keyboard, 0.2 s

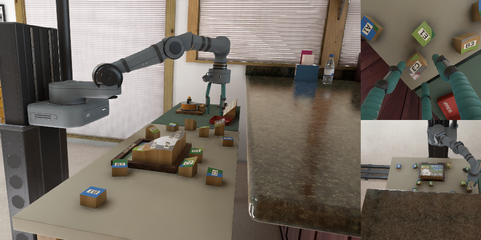R 180 251 1262, 0 100 0, -99 0 10, 66. Base. Camera 361, 1 23 97, 100 -4 0

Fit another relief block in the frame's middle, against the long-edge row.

> f15
